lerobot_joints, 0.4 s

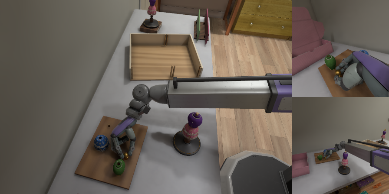R joints 3 76 300 60 -68 -31, 841 155 32, -32 67 -67, 91 42 0, 14, tips 15 33 122, 24 63 123, 6 62 122, -8 30 71, -18 31 64. Torso joints 622. Camera 745 486 730, 6 -66 -75, -99 -13 4
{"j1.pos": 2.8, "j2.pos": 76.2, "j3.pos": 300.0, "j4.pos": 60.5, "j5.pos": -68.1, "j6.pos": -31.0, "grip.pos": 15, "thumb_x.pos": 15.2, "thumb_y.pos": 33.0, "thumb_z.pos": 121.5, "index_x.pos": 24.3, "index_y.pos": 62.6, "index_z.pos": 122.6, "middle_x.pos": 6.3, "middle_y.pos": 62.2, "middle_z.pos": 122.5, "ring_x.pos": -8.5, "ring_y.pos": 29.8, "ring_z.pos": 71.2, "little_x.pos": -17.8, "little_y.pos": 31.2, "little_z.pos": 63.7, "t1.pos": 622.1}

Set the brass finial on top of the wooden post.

{"j1.pos": 3.4, "j2.pos": 78.9, "j3.pos": 277.2, "j4.pos": 59.3, "j5.pos": -69.3, "j6.pos": -28.8, "grip.pos": 0, "thumb_x.pos": 15.1, "thumb_y.pos": 37.1, "thumb_z.pos": 120.4, "index_x.pos": 23.7, "index_y.pos": 59.6, "index_z.pos": 122.0, "middle_x.pos": 6.3, "middle_y.pos": 60.8, "middle_z.pos": 122.0, "ring_x.pos": -8.7, "ring_y.pos": 29.5, "ring_z.pos": 70.1, "little_x.pos": -16.7, "little_y.pos": 31.5, "little_z.pos": 64.7, "t1.pos": 622.1}
